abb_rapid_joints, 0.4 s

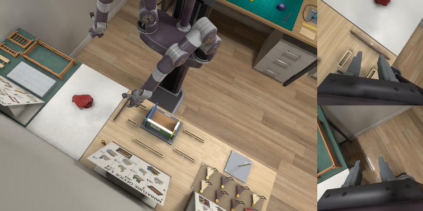R joints 58 2 81 81 -103 25 -30, 170 -537 214, -17 -51 -85, -95 32 -1, 43. L joints -25 34 73 41 58 23 88, 461 -75 151, 15 -43 -89, -90 -43 5, 42. Torso joints 886. Base. Camera 846 236 1329, -37 -11 -92, -49 87 9
T_ROB_R: MoveAbsJ [58.1,1.8,80.6,81.5,-103.2,24.8,-29.6], vmax, fine, tool0;
T_ROB_R: g_MoveTo 43.1;
T_ROB_L: MoveAbsJ [-24.6,33.7,73.2,41.0,57.8,22.6,88.3], vmax, fine, tool0;
T_ROB_L: g_MoveTo 41.7;
Set_torso [886.3];
Set_base [0.0,0.0,0.0];

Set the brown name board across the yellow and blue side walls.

T_ROB_R: g_MoveTo 43.7;
T_ROB_L: MoveAbsJ [-31.8,41.8,65.1,45.4,62.5,8.0,104.5], vmax, fine, tool0;
